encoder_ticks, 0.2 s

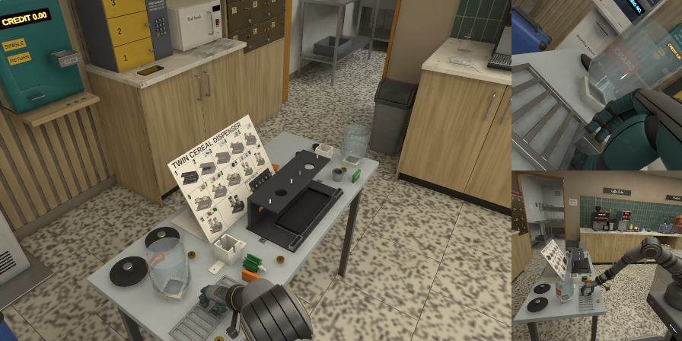R joints 11 50 -24 101 127 42 -135, 566 -199 21, 31 0 -95, 95 0 31, 26, tips 13 20 104, 18 59 105, 3 58 105. Torso joints 476. Base. Camera 114 205 887, 48 -66 -57, -81 -58 -1
2176,2615,1777,3200,3489,2524,514,26,13,20,104,18,59,105,3,58,105,476,0,0,2048

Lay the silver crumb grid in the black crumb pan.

2176,2618,1777,3199,3493,2525,510,25,13,21,104,18,57,105,3,57,105,476,0,0,2048
